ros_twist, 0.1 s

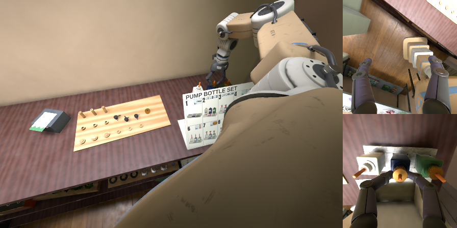R 284 -680 953, 0 0 -100, -62 -79 0, 25, tips 0 -21 145, 0 21 146. L 355 311 1280, 0 0 -100, 0 -100 0, 126, tips 0 75 146, 0 -74 147. Base. Head -48 53. Camera 65 -57 1469, 40 -44 -80, -74 -67 0

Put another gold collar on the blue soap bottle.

right_twist: {linear: {x: 0.000, y: 0.000, z: 0.000}, angular: {x: 0.00, y: -0.01, z: -1.57}}
right_gripper: {position: 0.011}
right_thumb: {thumb_x: 0.000, thumb_y: 0.000, thumb_z: 0.000}
right_index: {index_x: 0.000, index_y: 0.000, index_z: 0.000}
left_twist: {linear: {x: 0.000, y: 0.000, z: 0.000}, angular: {x: 0.00, y: 0.00, z: 0.00}}
left_gripper: {position: 0.126}
left_thumb: {thumb_x: 0.000, thumb_y: 0.000, thumb_z: 0.000}
left_index: {index_x: 0.000, index_y: 0.000, index_z: 0.000}
cmd_vel: {linear: {x: 0.000, y: 0.000}, angular: {z: 0.00}}
head: {pan: 0.00, tilt: 0.00}
